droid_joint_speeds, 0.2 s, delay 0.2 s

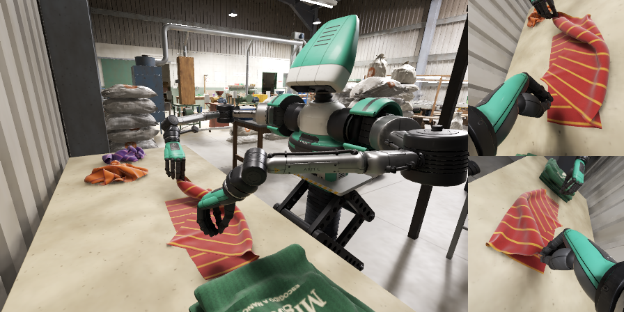R joints 96 56 -91 80 123 -70 -67, 547 -235 923, 0 0 -100, 10 99 0, 0, tips 15 45 124, 22 53 126, 3 49 125, -13 47 121, -28 49 109. L joints 102 53 -99 92 111 -51 -32, 556 152 920, 0 0 -100, -44 90 0, 0, tips 13 -44 122, 23 -50 126, 4 -51 125, -12 -51 122, -27 -53 109. Torso joints 226. Base. Camera 771 614 1268, -46 -84 -29, -88 48 1

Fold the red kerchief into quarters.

[-0.16, -0.22, 0.02, -0.36, 0.01, 0.03, -0.19, 1.00, 0.000, 0.000, 0.000, 0.000, 0.000, 0.000, 0.000, 0.000, 0.000, 0.000, 0.000, 0.000, 0.000, 0.000, 0.000, -0.18, -0.18, 0.02, -0.30, 0.05, 0.07, -0.20, 1.00, -0.004, 0.002, -0.005, 0.000, 0.000, 0.000, 0.000, 0.000, 0.000, 0.000, 0.000, 0.000, 0.000, 0.000, 0.000, 0.000, 0.000, 0.000, 0.00]
